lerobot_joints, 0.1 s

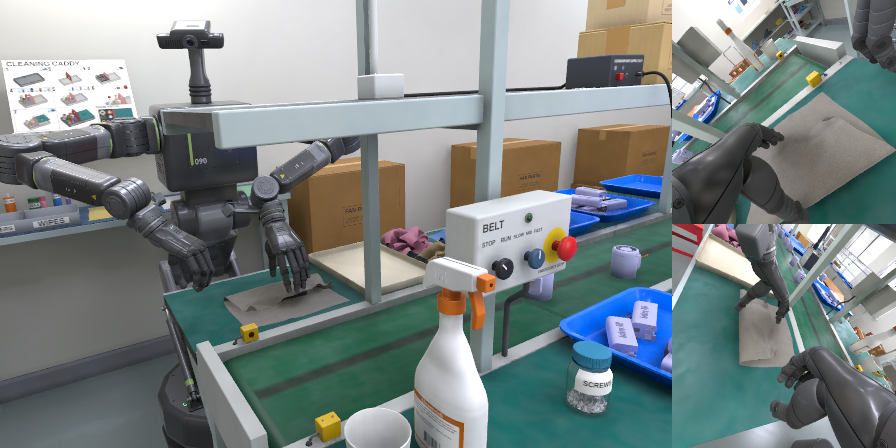R joints 92 55 -103 97 99 -39 -20, 515 -201 83, 0 1 -100, 57 82 0, 26, tips 15 26 125, 21 67 125, 4 67 125, -13 68 121, -28 69 109. L joints 92 16 -113 97 43 -66 97, 520 4 40, 2 0 -100, -100 3 -2, 96, tips 15 12 123, 21 -104 125, 3 -107 126, -13 -107 122, -28 -104 102. Torso joints 247. Base. Camera 1483 -398 461, -83 48 -27, 51 86 -5
{"right_j1.pos": 91.5, "right_j2.pos": 54.6, "right_j3.pos": -102.6, "right_j4.pos": 96.6, "right_j5.pos": 98.7, "right_j6.pos": -39.3, "right_j7.pos": -19.8, "right_grip.pos": 27, "right_thumb_x.pos": 15.1, "right_thumb_y.pos": 25.9, "right_thumb_z.pos": 124.6, "right_index_x.pos": 21.3, "right_index_y.pos": 67.1, "right_index_z.pos": 125.4, "right_middle_x.pos": 4.0, "right_middle_y.pos": 67.2, "right_middle_z.pos": 125.0, "right_ring_x.pos": -12.7, "right_ring_y.pos": 67.9, "right_ring_z.pos": 121.5, "right_little_x.pos": -27.9, "right_little_y.pos": 69.5, "right_little_z.pos": 109.0, "left_j1.pos": 92.4, "left_j2.pos": 16.1, "left_j3.pos": -112.8, "left_j4.pos": 96.8, "left_j5.pos": 42.8, "left_j6.pos": -66.4, "left_j7.pos": 97.5, "left_grip.pos": 100, "left_thumb_x.pos": 14.7, "left_thumb_y.pos": 11.9, "left_thumb_z.pos": 122.8, "left_index_x.pos": 21.4, "left_index_y.pos": -104.2, "left_index_z.pos": 124.8, "left_middle_x.pos": 3.5, "left_middle_y.pos": -106.5, "left_middle_z.pos": 125.7, "left_ring_x.pos": -12.7, "left_ring_y.pos": -107.1, "left_ring_z.pos": 121.6, "left_little_x.pos": -28.4, "left_little_y.pos": -104.1, "left_little_z.pos": 102.1, "t1.pos": 246.6, "forward.pos": 0.0, "left.pos": 0.0, "turn_left.pos": 0.0}

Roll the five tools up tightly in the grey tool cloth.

{"right_j1.pos": 91.6, "right_j2.pos": 54.6, "right_j3.pos": -102.6, "right_j4.pos": 96.6, "right_j5.pos": 98.7, "right_j6.pos": -39.3, "right_j7.pos": -19.8, "right_grip.pos": 27, "right_thumb_x.pos": 15.0, "right_thumb_y.pos": 26.0, "right_thumb_z.pos": 124.6, "right_index_x.pos": 21.4, "right_index_y.pos": 67.1, "right_index_z.pos": 125.4, "right_middle_x.pos": 4.1, "right_middle_y.pos": 66.7, "right_middle_z.pos": 125.5, "right_ring_x.pos": -12.8, "right_ring_y.pos": 68.1, "right_ring_z.pos": 121.4, "right_little_x.pos": -27.6, "right_little_y.pos": 69.3, "right_little_z.pos": 109.0, "left_j1.pos": 91.3, "left_j2.pos": 15.8, "left_j3.pos": -113.1, "left_j4.pos": 96.2, "left_j5.pos": 41.6, "left_j6.pos": -66.2, "left_j7.pos": 98.0, "left_grip.pos": 100, "left_thumb_x.pos": 14.8, "left_thumb_y.pos": 12.5, "left_thumb_z.pos": 123.6, "left_index_x.pos": 21.4, "left_index_y.pos": -106.3, "left_index_z.pos": 124.6, "left_middle_x.pos": 3.5, "left_middle_y.pos": -106.7, "left_middle_z.pos": 125.6, "left_ring_x.pos": -12.6, "left_ring_y.pos": -106.6, "left_ring_z.pos": 121.2, "left_little_x.pos": -28.4, "left_little_y.pos": -104.3, "left_little_z.pos": 102.0, "t1.pos": 246.6, "forward.pos": 0.0, "left.pos": -0.1, "turn_left.pos": 0.0}
